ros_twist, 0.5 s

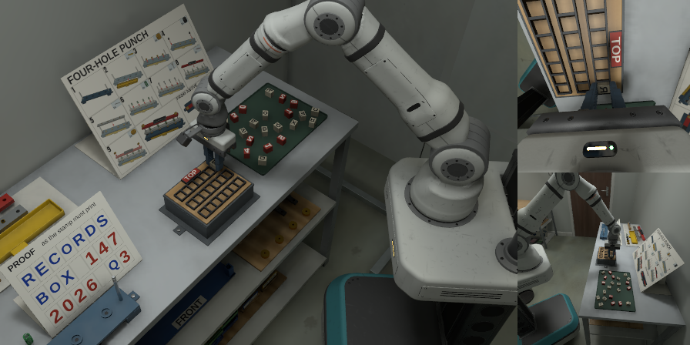R 596 -131 841, 0 0 -100, 80 -60 0, 22. Base. Camera 439 863 1948, 3 -66 -75, -100 -5 1

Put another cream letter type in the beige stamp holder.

twist: {linear: {x: -0.002, y: -0.001, z: 0.019}, angular: {x: 0.00, y: 0.00, z: 0.00}}
gripper: {position: 0.030}
cmd_vel: {linear: {x: 0.000, y: 0.000}, angular: {z: 0.000}}
